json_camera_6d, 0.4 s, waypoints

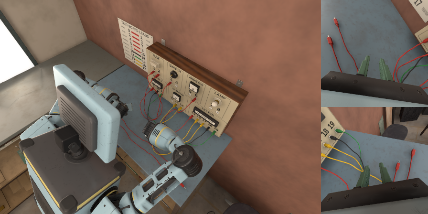R 89 230 1049, 68 53 51, -19 80 -58, 28. L -240 3 1236, -5 -8 100, 98 -20 3, 28. Base. Camera 1099, 0 -59 -81
{"right": {"position": [0.089, 0.230, 1.049], "rotation": [0.707, -0.300, -0.641, -0.186, 0.795, -0.577], "gripper": 0.028}, "left": {"position": [-0.240, 0.003, 1.236], "rotation": [-0.200, -0.975, -0.092, 0.978, -0.204, 0.032], "gripper": 0.028}, "base": [0.000, 0.000, 0.000]}

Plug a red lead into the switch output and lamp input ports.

{"right": {"position": [0.071, 0.305, 1.030], "rotation": [0.588, -0.098, -0.803, -0.551, 0.679, -0.486], "gripper": 0.028}, "left": {"position": [-0.372, -0.048, 1.291], "rotation": [-0.396, -0.898, -0.193, 0.857, -0.436, 0.273], "gripper": 0.028}, "base": [0.000, 0.000, 0.000]}
